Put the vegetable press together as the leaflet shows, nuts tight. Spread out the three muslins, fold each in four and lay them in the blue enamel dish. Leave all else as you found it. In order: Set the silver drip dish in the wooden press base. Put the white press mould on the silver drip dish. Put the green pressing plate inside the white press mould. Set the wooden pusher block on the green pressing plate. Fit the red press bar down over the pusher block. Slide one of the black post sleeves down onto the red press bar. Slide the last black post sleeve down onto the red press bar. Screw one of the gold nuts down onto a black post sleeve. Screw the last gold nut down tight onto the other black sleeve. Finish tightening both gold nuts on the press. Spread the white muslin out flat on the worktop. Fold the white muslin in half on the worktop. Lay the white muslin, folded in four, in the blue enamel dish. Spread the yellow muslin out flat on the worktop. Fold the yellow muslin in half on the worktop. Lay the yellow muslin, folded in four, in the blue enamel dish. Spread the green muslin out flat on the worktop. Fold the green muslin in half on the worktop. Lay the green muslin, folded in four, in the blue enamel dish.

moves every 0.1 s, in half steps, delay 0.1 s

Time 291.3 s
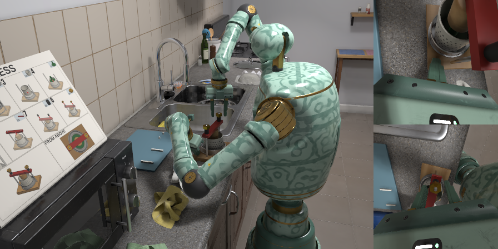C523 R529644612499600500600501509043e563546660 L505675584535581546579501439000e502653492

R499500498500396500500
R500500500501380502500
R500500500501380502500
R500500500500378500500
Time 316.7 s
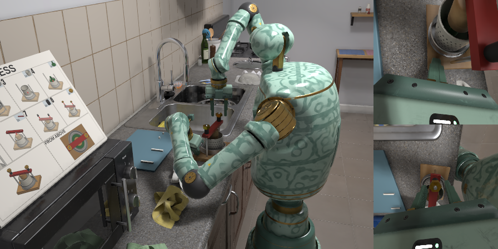C523 R529644611501600499600499499043e565543656 L505675584535581546579501439000e502653492

R499500502499380502500
R498500501499378502500
R498500501501380502500
R498500501501380502500
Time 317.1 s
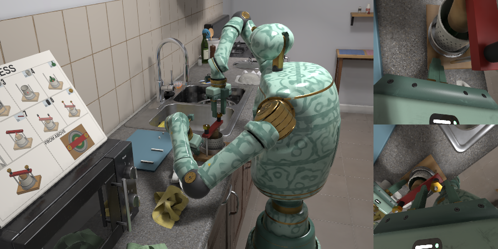C523 R529644612501600498564501577043e559554668 L505675584535581546579500439000e502653492

R500500500499378502500
R500500500498380501500
R501500502501380502500
R500500500501380502500
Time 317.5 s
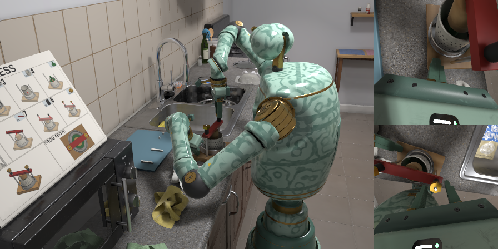C523 R529644612501600499469501595043e552567678 L505675584535581546579500439000e502653492

R500500500501380502500
R500500500498380501500
R501502502498380501500
R500502500501400502500
